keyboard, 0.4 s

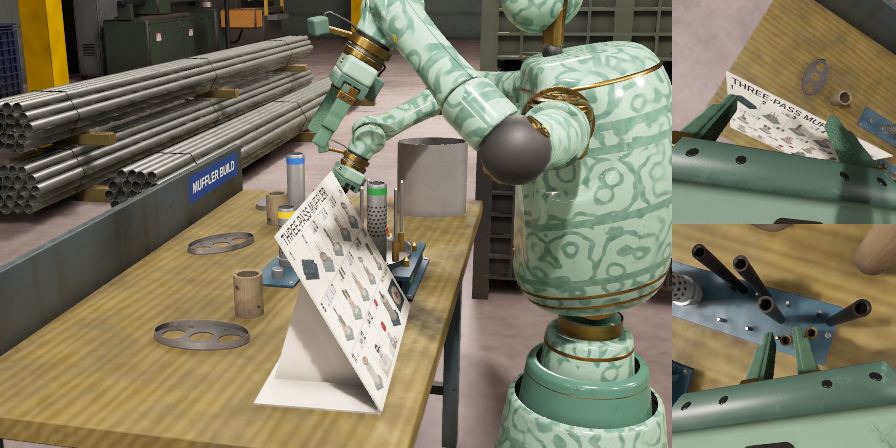R -26 538 1994, -48 87 -13, -26 0 97, 22. L -27 214 1251, -52 85 -4, -8 0 100, 110. Base. Camera 602, 0 28 96, 100 1 0

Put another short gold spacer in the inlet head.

R> d1 f14
